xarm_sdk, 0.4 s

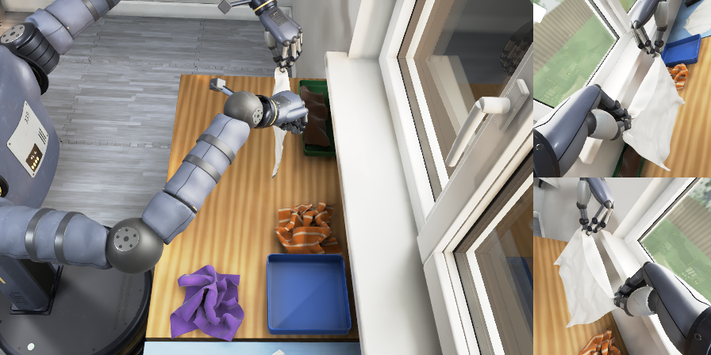R 664 84 1033, 18 19 -97, 68 69 26, 0, tips 16 42 124, 19 53 126, 4 46 125, -12 46 122, -28 48 110. L 663 280 1036, 15 -14 -98, -69 69 -21, 0, tips 16 -39 125, 22 -51 126, 4 -47 126, -13 -47 122, -27 -49 109. Base. Camera 577 -668 1846, 4 59 -80, 100 0 5
right.set_servo_cartesian([664.3, 83.9, 1032.5, 164.9, -0.3, 135.5])
right.set_gripper_position(0)
right.move_thumb(15.7, 41.9, 124.3)
right.move_index(18.8, 53.0, 126.3)
right.move_middle(4.3, 46.5, 125.2)
right.move_ring(-12.1, 46.4, 121.7)
right.move_little(-27.6, 48.5, 109.6)
left.set_servo_cartesian([662.5, 280.3, 1035.6, -168.0, 0.3, -134.7])
left.set_gripper_position(0)
left.move_thumb(15.9, -39.0, 124.7)
left.move_index(22.4, -51.2, 126.0)
left.move_middle(3.9, -47.5, 125.7)
left.move_ring(-12.9, -47.4, 121.9)
left.move_little(-27.3, -48.7, 109.3)
base.move(0.0, 0.0, 0.0)

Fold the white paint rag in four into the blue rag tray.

right.set_servo_cartesian([664.1, 83.5, 1032.4, 164.9, -0.3, 135.5])
right.move_thumb(17.2, 60.6, 116.5)
right.move_index(19.3, 37.5, 120.1)
right.move_middle(4.8, 41.5, 122.4)
right.move_ring(-12.1, 47.2, 121.7)
right.move_little(-27.5, 49.3, 109.6)
left.set_servo_cartesian([662.3, 280.0, 1035.7, -168.1, 0.3, -134.7])
left.move_thumb(20.5, -79.1, 101.9)
left.move_index(17.7, -26.6, 113.8)
left.move_middle(5.3, -36.6, 119.1)
left.move_ring(-12.9, -48.1, 121.9)
left.move_little(-27.4, -48.6, 109.3)
